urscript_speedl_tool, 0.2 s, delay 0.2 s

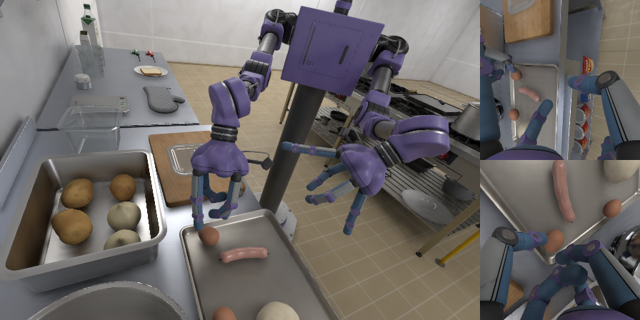R 10 429 352, 0 89 -46, -75 -31 -59, 54, tips 0 -42 179, 3 0 164, -1 32 190, 26 0 114. L 268 389 440, -61 79 7, 35 19 92, 45, tips 0 33 179, 144 0 159, 0 -32 179, -144 0 159. Camera 510, 11 58 80, 98 -18 0

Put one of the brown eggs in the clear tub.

speedl(in_tool([-0.006, -0.010, 0.059, 0.00, 0.00, 0.00]), a=5) # right
rq_move(184) # right
set_thumb([0.000, 0.000, 0.000]) # right
set_index([-0.014, 0.000, -0.012]) # right
set_middle([0.000, 0.000, 0.000]) # right
set_ring([0.000, 0.000, 0.000]) # right
speedl(in_tool([0.000, 0.000, 0.000, 0.00, 0.00, 0.00]), a=5) # left
rq_move(197) # left
set_thumb([0.000, 0.000, 0.000]) # left
set_index([0.000, 0.000, 0.000]) # left
set_middle([0.000, 0.000, 0.000]) # left
set_ring([0.000, 0.000, 0.000]) # left
